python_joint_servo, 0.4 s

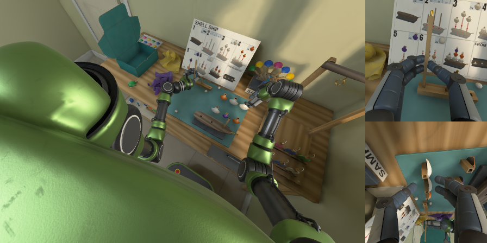R joints -12 26 99 7 -80 -160, 650 -43 885, 2 32 -95, -100 -1 -3, 35, tips 0 -27 145, 12 25 146, -12 25 147. L joints 23 2 100 77 -59 23, 673 329 878, 98 11 -13, 11 -99 2, 1, tips 0 9 145, 12 -9 147, -12 -9 147. Torso joints 507. Base. Camera 86 35 1492, 37 24 -90, 55 -84 0
right.servo_j([-0.208, 0.460, 1.723, 0.115, -1.400, -2.801])
right.gripper.move(0.035)
right.move_thumb(0.000, -0.027, 0.145)
right.move_index(0.012, 0.025, 0.146)
right.move_middle(-0.012, 0.025, 0.147)
left.servo_j([0.400, 0.035, 1.739, 1.337, -1.025, 0.393])
left.gripper.move(0.001)
left.move_thumb(0.000, 0.009, 0.145)
left.move_index(0.012, -0.009, 0.147)
left.move_middle(-0.012, -0.009, 0.147)
torso.move(0.507)
base.move(0.000, 0.000, 0.000)

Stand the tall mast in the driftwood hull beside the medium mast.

right.move_index(0.012, 0.026, 0.146)
right.move_middle(-0.012, 0.026, 0.147)
left.servo_j([0.399, 0.037, 1.760, 1.324, -1.031, 0.419])
left.gripper.move(0.000)
left.move_thumb(0.000, -0.009, 0.136)
left.move_index(0.012, 0.006, 0.140)
left.move_middle(-0.012, 0.006, 0.140)
